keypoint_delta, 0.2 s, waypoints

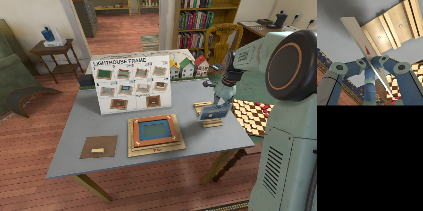R 303 509 489, 0 100 2, 78 -2 63, 0, tips 0 -7 146, 9 6 147, -6 3 146. Base. Camera 659, 0 72 69, 100 0 0

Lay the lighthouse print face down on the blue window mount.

R470486475489499529489497529t500510495i485491491m512493492 B500500500
